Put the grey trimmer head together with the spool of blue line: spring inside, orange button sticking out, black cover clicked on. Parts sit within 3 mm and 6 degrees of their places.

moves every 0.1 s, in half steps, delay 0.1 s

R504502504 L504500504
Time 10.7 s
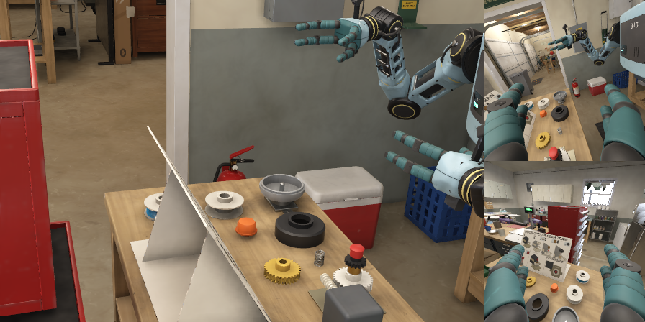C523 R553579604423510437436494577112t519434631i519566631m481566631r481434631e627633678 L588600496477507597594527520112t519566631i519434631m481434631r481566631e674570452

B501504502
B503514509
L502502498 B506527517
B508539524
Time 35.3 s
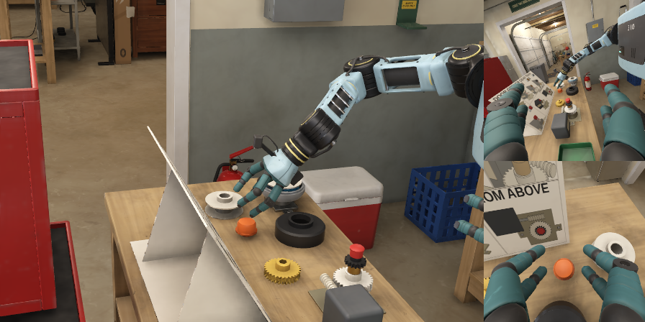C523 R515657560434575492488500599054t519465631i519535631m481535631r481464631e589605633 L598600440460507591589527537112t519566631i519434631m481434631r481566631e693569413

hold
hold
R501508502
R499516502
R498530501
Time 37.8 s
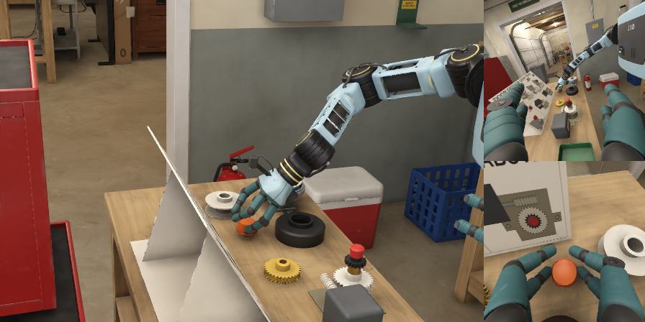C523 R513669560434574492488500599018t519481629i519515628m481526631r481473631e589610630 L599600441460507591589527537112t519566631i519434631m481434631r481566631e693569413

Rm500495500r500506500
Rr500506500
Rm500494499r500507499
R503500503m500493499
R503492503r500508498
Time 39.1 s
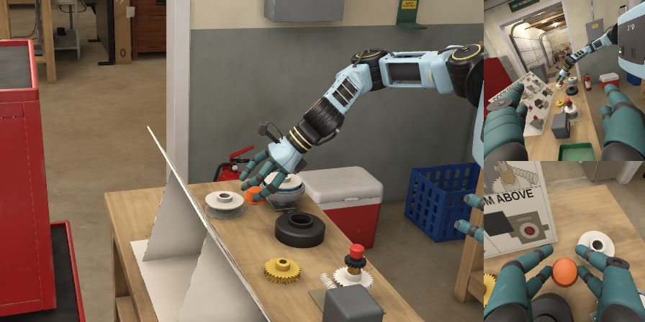C523 R517653568433574493490500600031t519477631i519523631m481527632r481474632e594602639 L599600441460507591589527537112t519566631i519434631m481434631r481566631e693569413

R559444603500510500500m500487496
R565464606501510498500r500512496
R566480609501510498500m500487496
R561504599501508498500m500486496r500513496
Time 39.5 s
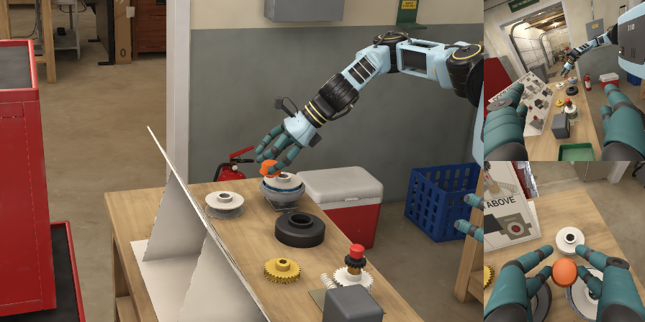C523 R527643586433574497496500600031t519477631i519523631m481526631r481474631e608593650 L599600441460507591589527537112t519566631i519434631m481434631r481566631e692569413

R550520584r500514496
R536528557500504500500
R521530537m500485496r500515496
R512520518
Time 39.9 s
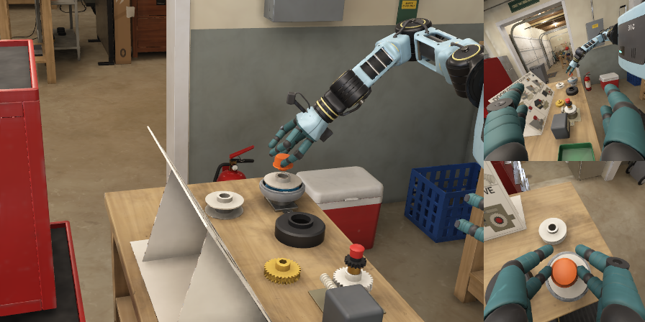C523 R534644597433574499499500600031t519477631i519524631m481526631r481474631e622586655 L599600441460507591589527537112t519566631i519434631m481434631r481566631e692569413

Rr500516496
R505506503m500484495
Rr500517496
Rm500483495
Rr500518495
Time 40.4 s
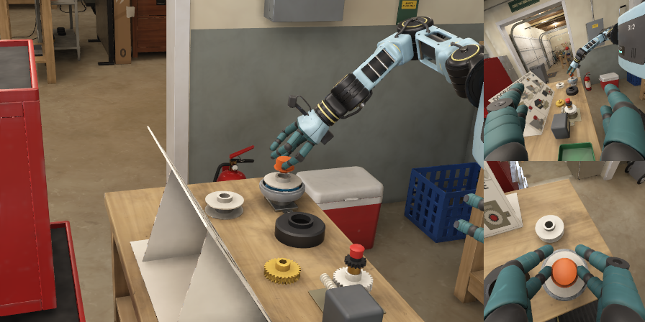C523 R535647599433574500500500600031t519477631i519524631m481526631r481474631e624585655 L599600441460507591589527537112t519566631i519434631m481434631r481566631e692569413

Rm500483495
R501504502m500482495r500519495
R501506502
R501512502r500520495
R501518502m500481494
R501522502r500520494
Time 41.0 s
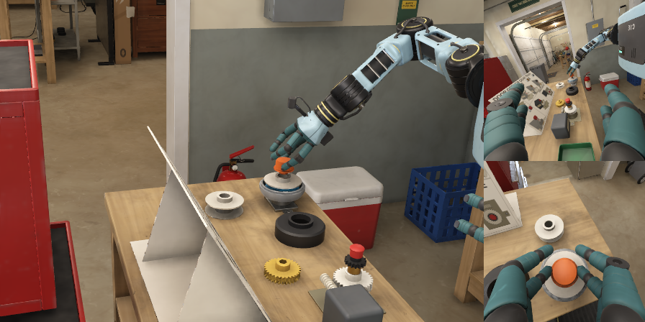C523 R534648599433574500500500600031t519477631i519524631m481526631r481474632e624585655 L599600441460507591589527537112t519566631i519434631m481434631r481566631e692569413

R501524502m500480494
R503522503r500521493
R503516503t500493500i500507500m500486495r500515495
R504510501t500481500i500519500m500499498r500501497
